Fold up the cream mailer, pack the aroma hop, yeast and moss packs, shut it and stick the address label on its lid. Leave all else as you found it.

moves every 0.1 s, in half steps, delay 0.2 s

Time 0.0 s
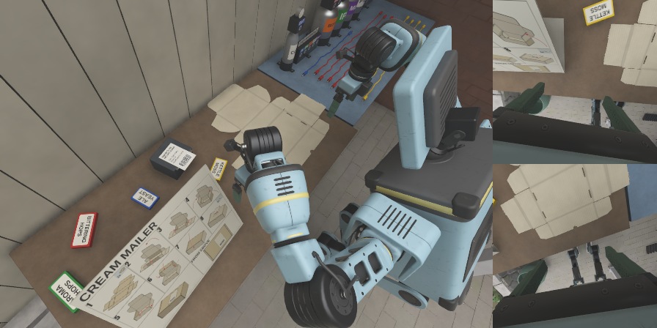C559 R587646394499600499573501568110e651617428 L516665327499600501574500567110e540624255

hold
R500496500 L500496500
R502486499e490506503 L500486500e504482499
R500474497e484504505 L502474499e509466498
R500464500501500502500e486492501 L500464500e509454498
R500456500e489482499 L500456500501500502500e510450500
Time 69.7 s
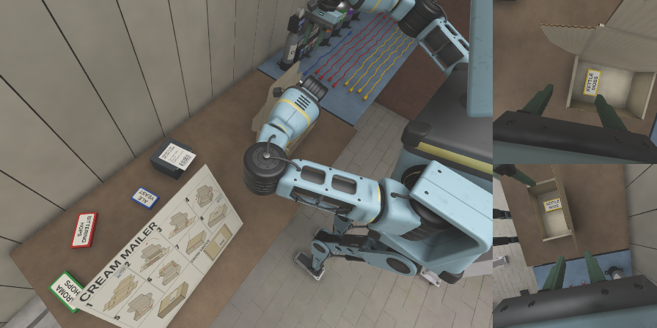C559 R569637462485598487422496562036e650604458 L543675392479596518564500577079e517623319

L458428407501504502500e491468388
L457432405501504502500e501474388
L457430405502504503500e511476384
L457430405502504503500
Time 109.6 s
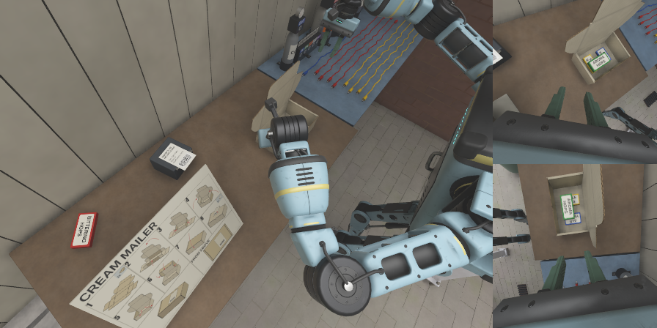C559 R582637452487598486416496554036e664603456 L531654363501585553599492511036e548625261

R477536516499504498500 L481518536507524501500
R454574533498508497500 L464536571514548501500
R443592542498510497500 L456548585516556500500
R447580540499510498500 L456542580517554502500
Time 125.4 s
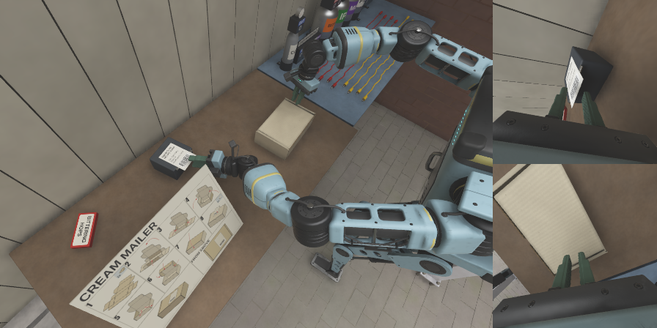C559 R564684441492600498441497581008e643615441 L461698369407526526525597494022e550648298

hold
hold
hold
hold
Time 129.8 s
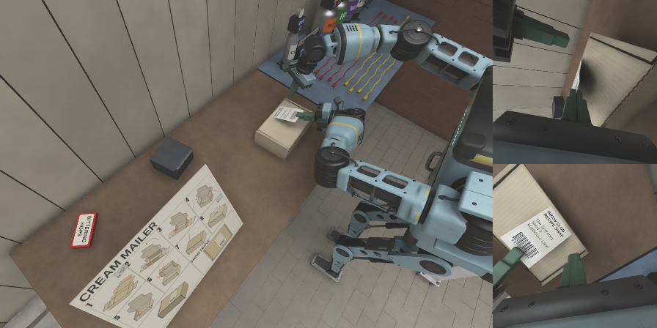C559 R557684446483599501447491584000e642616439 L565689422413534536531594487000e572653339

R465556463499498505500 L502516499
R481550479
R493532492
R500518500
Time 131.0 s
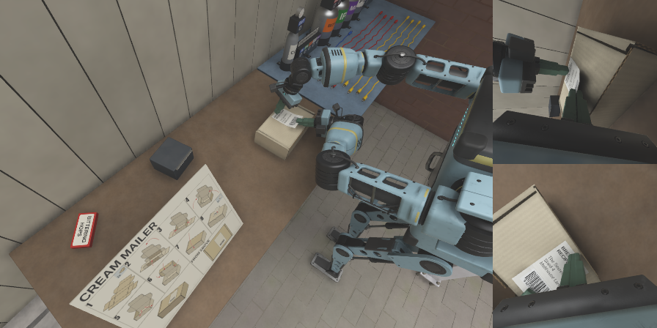C559 R546697433477597499445488583000e633627425 L567695421413534536531594486000e573656339

L503502498
L520500486
L538502474499502498500
L544504468499510498500
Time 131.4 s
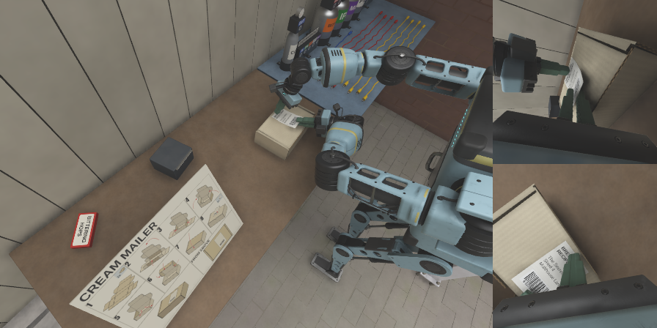C559 R546697433478598499445488583000e633628425 L567695421413533537531594487008e573656339

L541510472500520500492
L529530479500524500500e482502476
R503506501 L518548487499524498500
R514508492501498497500 L506550494495516496500
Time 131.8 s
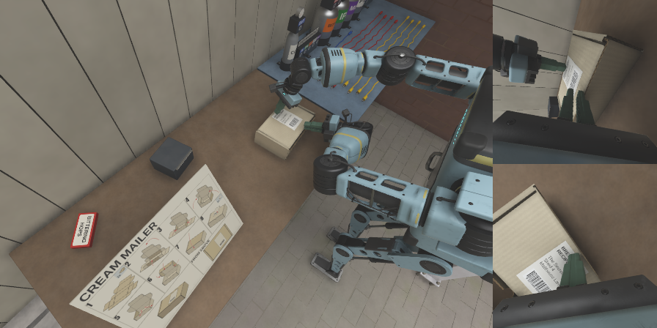C559 R546697433478598499445489583000e633628425 L575695415416533544530594485004e571658335

R527510482e517478534 L496550500493508495500
R534510478499500494500 L494552501491504492500
R538512478498500492500
R535512477501500493500
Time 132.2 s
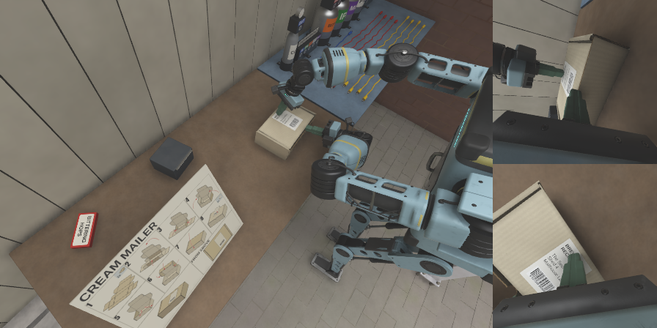C559 R548697431478598500445488582000e635625428 L576697414421528555524596485000e569657332

R537512476501500493500
R539512475498498492500
R539512475498498492500
R539512475500500491500e510482513
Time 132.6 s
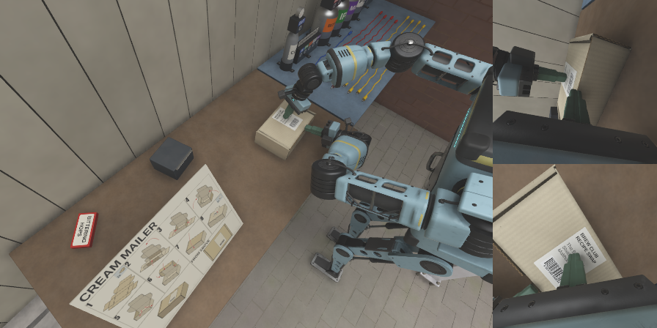C559 R555697427481598501445488583000e639621435 L576698415421527555523596486000e569657332

R536514475500500491500e508482509
R532514479e508488509
R526514485
R517516490496500493500
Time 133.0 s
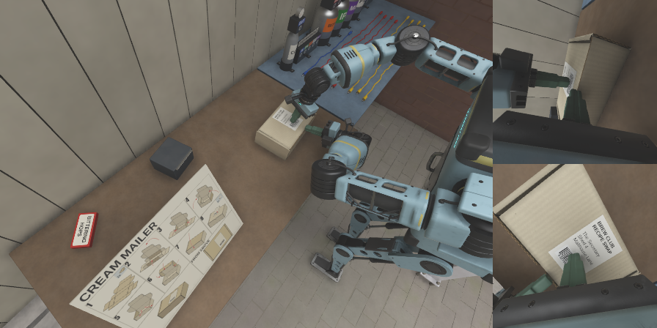C559 R562697422484599502444489582000e641616438 L576698414421527555523596486000e569657332

hold
hold
hold
hold
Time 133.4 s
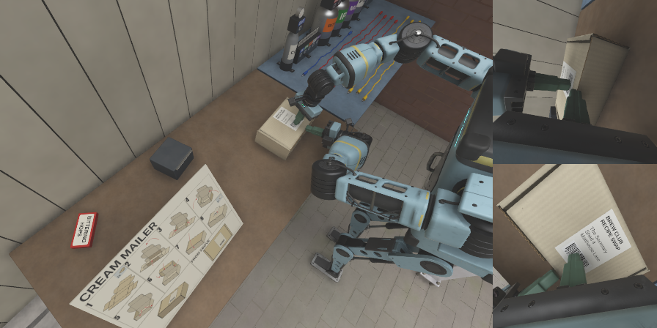C559 R565697420485599501444490582000e642615439 L577698414421527555523596486000e569657332

hold
hold
R512478514 L497512483481500479500
R522444531 L496476465476500470500
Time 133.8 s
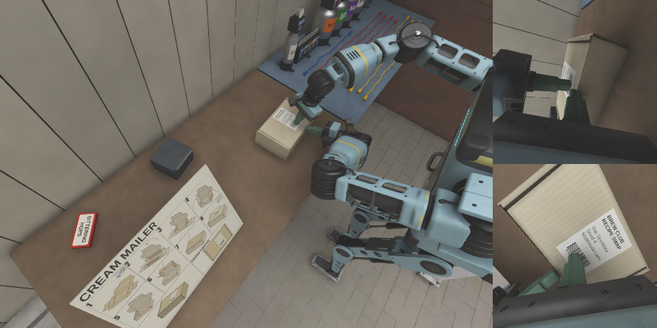C559 R565697420485599501444491582000e642615439 L576698414421527555523596486000e569657332

R531428554500500500500 L467446454479500471500
R545438562500500500540e553454544 L450428453482500473500e438436441
R551450570499500498540e557462543 L434444445483500475500e439440426
R549454573499500498540e560470540 L422460443484500477540e447448415
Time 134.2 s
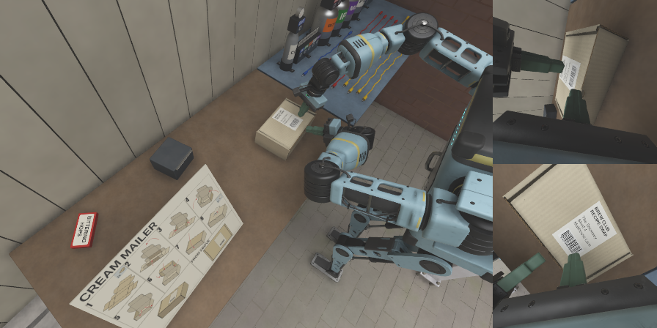C559 R570688426486599501444492582000e648609445 L574692408427544552536590475000e561652326

R548456572499500498530e560476537 L416470442485498478540e456452410
R546456568e557478532 L420468444486498480540
R538464554 L437476453488500484533
R529476539 L455484466490500487500
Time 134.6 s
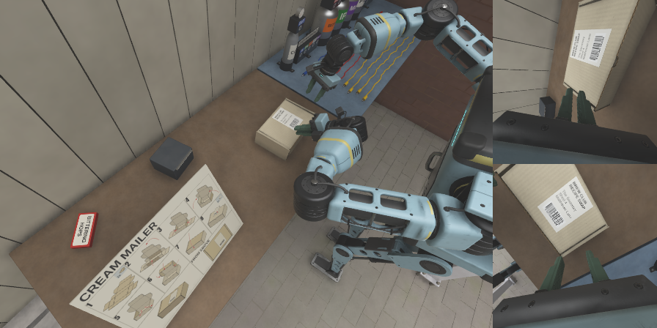C559 R581676442486599501444492582049e661602454 L558681396436562545551578465017e549640308

R515490522 L476494482
hold
L500504500
hold
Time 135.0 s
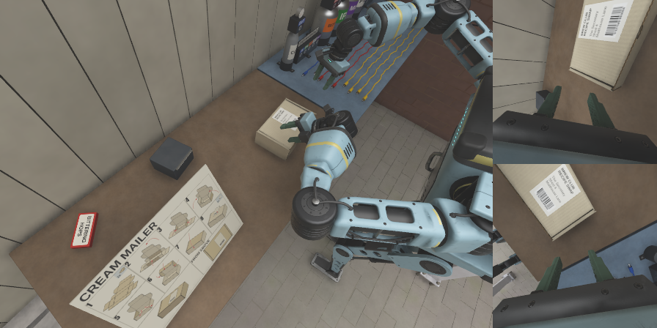C559 R587670450486599500443492582050e669599458 L548676388442570541558571460050e546634297

hold
hold
R500506500 L500506500
L500508500
R500506500
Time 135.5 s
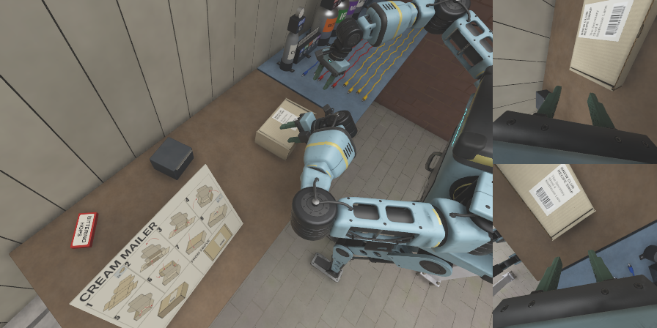C559 R587670451487599500444492582050e669599458 L548676388442570541558571460050e546634297

hold
L500502500
hold
hold
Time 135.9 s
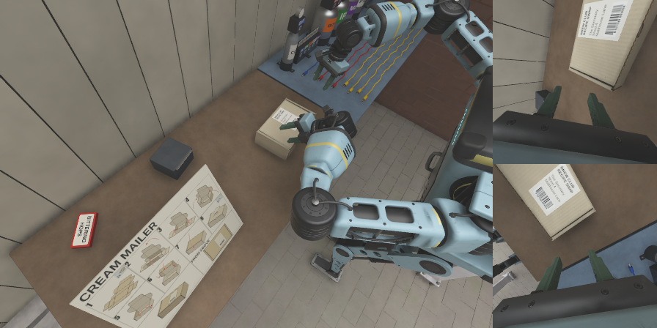C559 R587671451487599500444492582050e669599458 L548677388442570541558571460050e546634297

hold
hold
hold
hold
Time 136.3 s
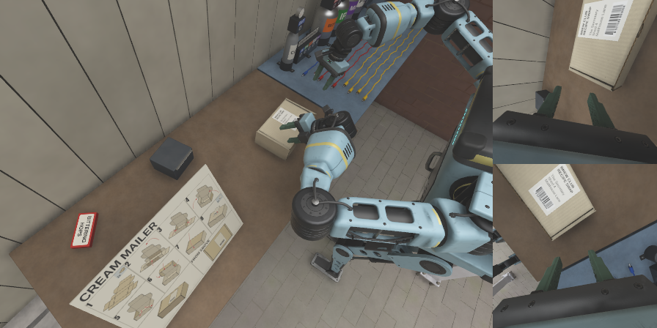C559 R587671451487599500444492582050e669599458 L548677388442570541558571460050e546634297

hold
hold
hold
hold
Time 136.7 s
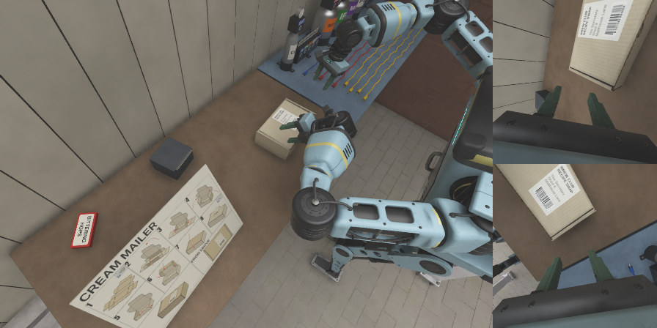C559 R587671451487599500444492582050e669600458 L548677388442570541558571460050e546634297

done
